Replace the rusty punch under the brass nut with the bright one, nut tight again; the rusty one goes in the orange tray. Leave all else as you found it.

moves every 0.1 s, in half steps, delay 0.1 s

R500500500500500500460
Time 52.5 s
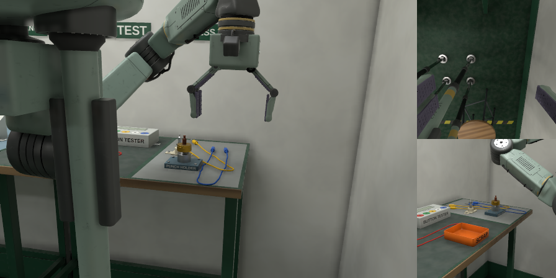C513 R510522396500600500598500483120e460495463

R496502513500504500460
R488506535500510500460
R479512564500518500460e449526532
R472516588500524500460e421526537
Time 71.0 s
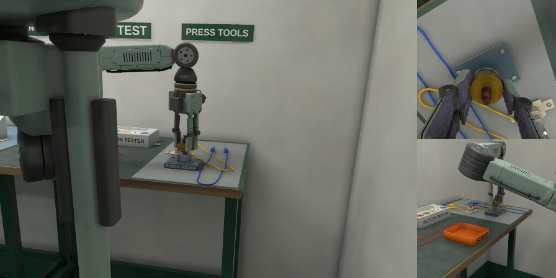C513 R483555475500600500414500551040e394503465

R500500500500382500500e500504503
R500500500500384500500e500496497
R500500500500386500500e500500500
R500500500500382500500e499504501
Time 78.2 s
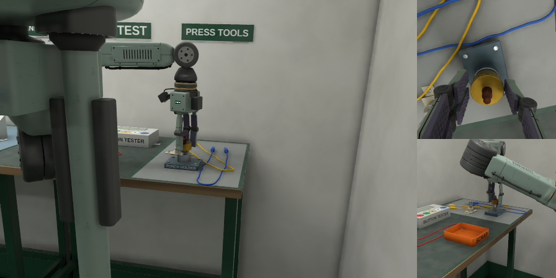C513 R484555475500600500445500417048e394502464

R500500500500606500500
R500502500500608500500
R500500500500608500500e507548521
R500500500501608501500e506524511
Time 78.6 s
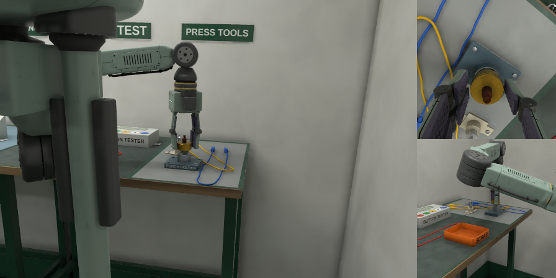C513 R484555475500600500405500469048e395508467

R500500500500610500500e501510504
R499500499500610500500e497494497
R500500500500606500500e499498499
R500500500500610500500e501504501
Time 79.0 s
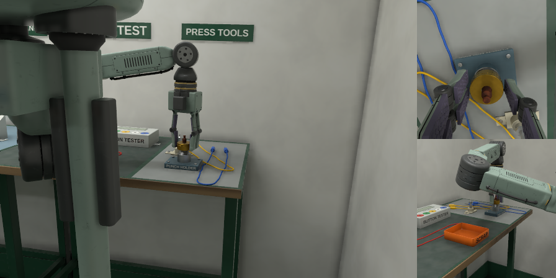C513 R483555475500600500416500554048e395512468

R500500500500608500500e500500500
R500500500500608500500e500498500
R500500500500610500500e497494497
R500500500500610500500
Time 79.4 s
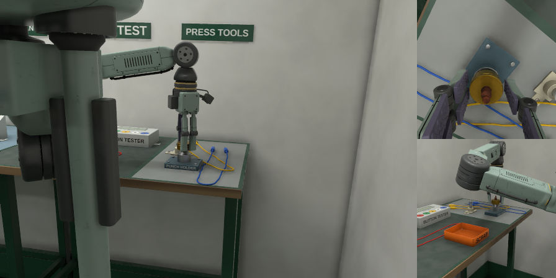C513 R484555475500600500477500597048e395512469

R500500500500610500500e499498499
R500500500500606500500e500500500
R500500500500610500500e497492497
R500500500500610500500e499504501
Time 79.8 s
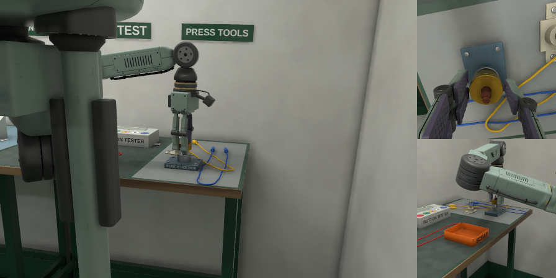C513 R483554475500600500543500590048e395512469

R500500500500608500500e499496499
R500500500500608500500e500500500
R500500500500608500500e499496499
R500500500500608500500e500500500
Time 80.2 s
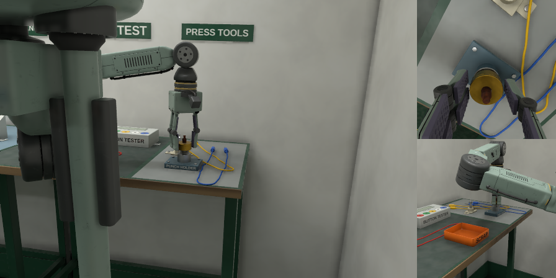C513 R484555475500600500597500524048e395512469

R500500500500608500500e500508503
R500500500500608500500e500500500
R500500500500608500500e500500500
R500500500500602500500e499490496
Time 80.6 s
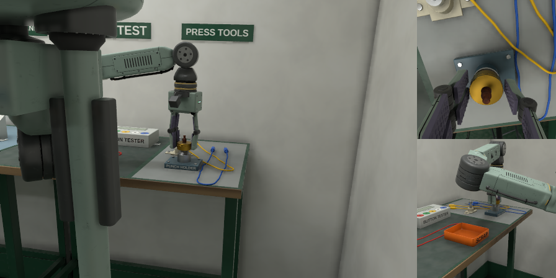C513 R483554475500600500586500449048e395512469

R500500500500566500500
R500500500500526500500
hold
hold
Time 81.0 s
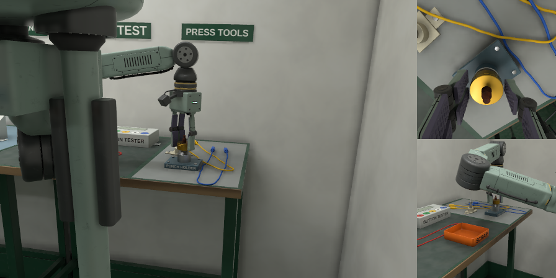C513 R484555475500600500567500426048e395511468

R500500500500488500482
R500500500500470500500
R500500500500438500500
R500500500500408500500e496456482
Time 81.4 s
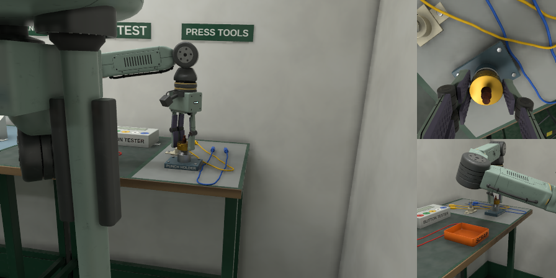C513 R484555475500600500577500436041e395510468

R500500500500394500500
R500500500500392500500e499478490
R500500500500388500500e500496497
R500500500500390500500e500508503
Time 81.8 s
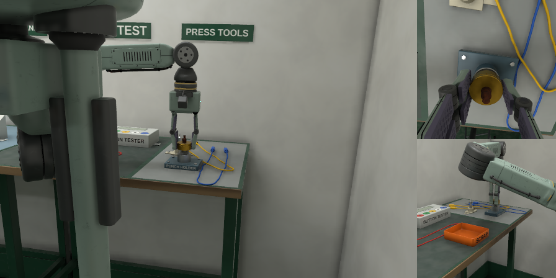C513 R484555475500600500600500506040e394503465

R500500500500390500500e500500500
R500500500500390500500e501502501
R500500500500390500500e501496499
R500500500500388500500e501502501
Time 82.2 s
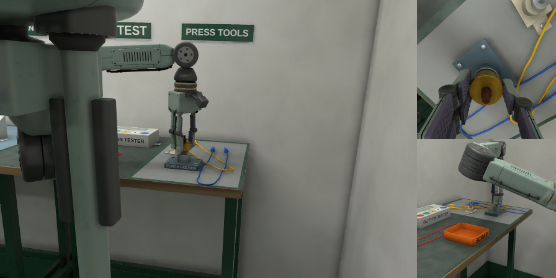C513 R483554475500600500558500581040e394503465

R500500500500388500500e500494497
R500500500500390500500e500500500
R500500500500390500500e501496499
R500500500500390500500e501502501
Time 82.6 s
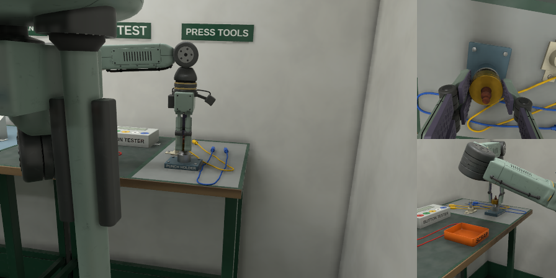C513 R483554475500600500482500598040e394503465

R501500499500392500500e500506503
R500500500500388500500e499502501
R500500500500390500500e501502501
R501500501500388500500e499498499
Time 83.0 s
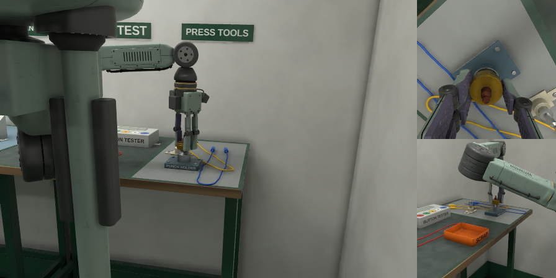C513 R483554475500600500418500557040e394503465

R501500501500390500500e500500500
R501498501500390500500e500494497
R501498501500388500500e500500500
R501498501500390500500e500498500
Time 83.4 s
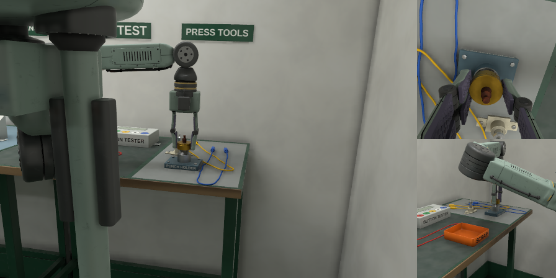C513 R483554475500600500402500482040e394503465

R501498501500390500500e501506504
R501496501500390500500e500494497
R500496500500388500500
R500496500501398501500e499486493
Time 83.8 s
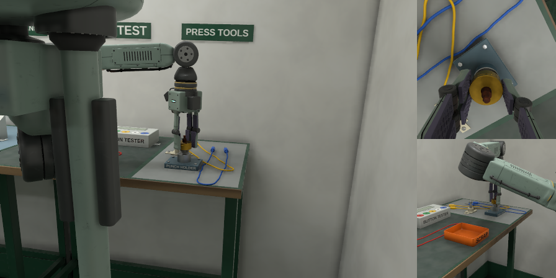C513 R484554475500600499436499423040e394503465

R500498500501434501500e500508506
hold
R500500500500496500500
hold
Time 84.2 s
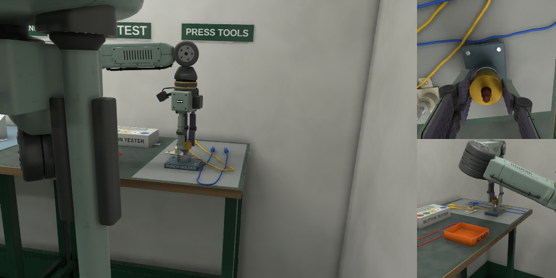C513 R484554475500600500470500405040e394502464

hold
R500484500
R500468500
R500458500
R496456499
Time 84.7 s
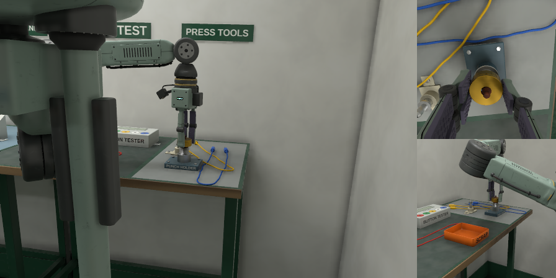C513 R484551475500600500471500404040e395500464

R479456487
R457464475500502500500
R435478464e439506468
R422494457500502500500
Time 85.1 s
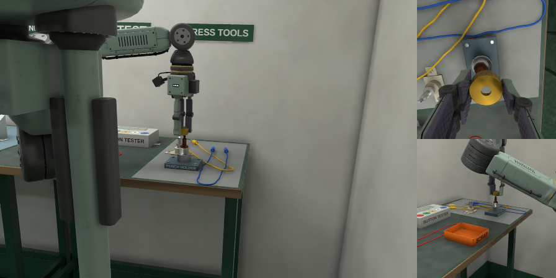C513 R478542472500600501470501405040e388498458

R423520455499504501500
R429542458
R446566469
R463580480497502500500e457550489
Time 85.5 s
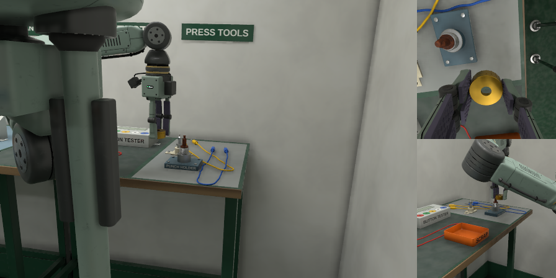C513 R464545464500600501468501405040e376502452

R482584490500504500500e475548500
R491574494e484540504
R497554497e492524503
R499538499
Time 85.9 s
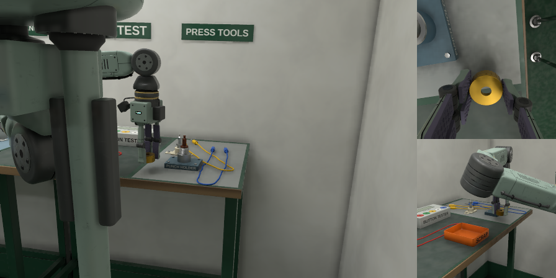C513 R459563461500600500466500406040e369512451

R500524500
R500512500500500500514
R501506499
hold
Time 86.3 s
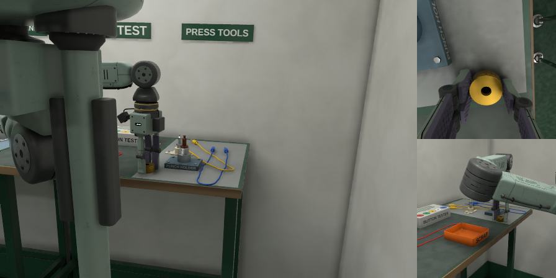C513 R459568461500600500466500406042e369513451

hold
hold
hold
R500478500
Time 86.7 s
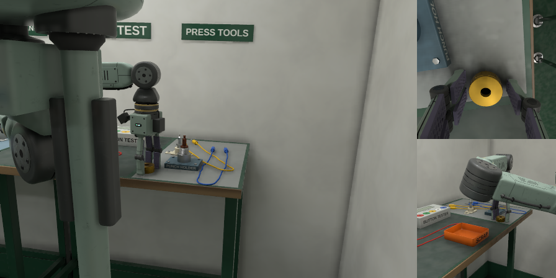C513 R459568460500600500466500406054e369513451

R501454501500500500488
R504426504500502500500
R511410508e518464501
R531406517500504500500e538458515
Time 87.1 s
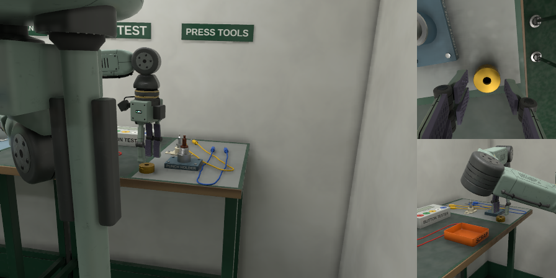C513 R460554461500600500465500406042e371507451

R553416529e560454528
R574446542499504501500e578460540
R588476550e588474547
R587506549500502500500
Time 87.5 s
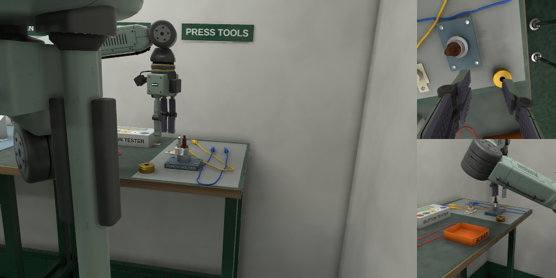C513 R471542468499600500463500407042e381501456

R574522542501502499479
R543534525
R513538510
R500536503
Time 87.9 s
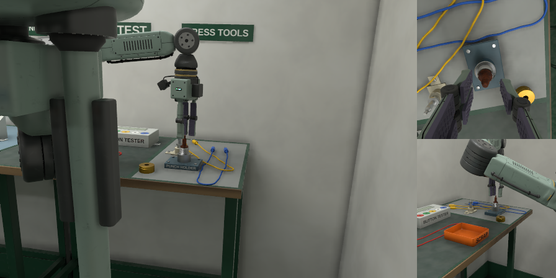C513 R483548475499600500462499407030e395500464

R500530500
R500518500
hold
R500500500
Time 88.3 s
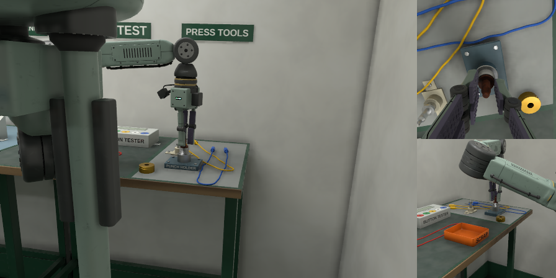C513 R483552475500600500462500407021e394502464

R501500499500500500479
hold
hold
hold
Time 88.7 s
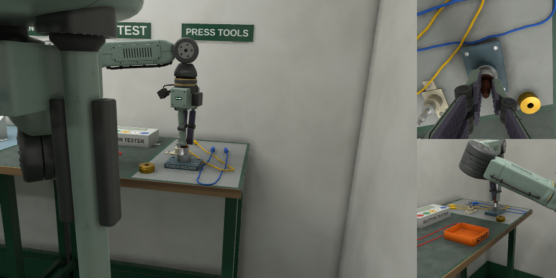C513 R483552475500600500462500407010e394502464

hold
hold
hold
hold
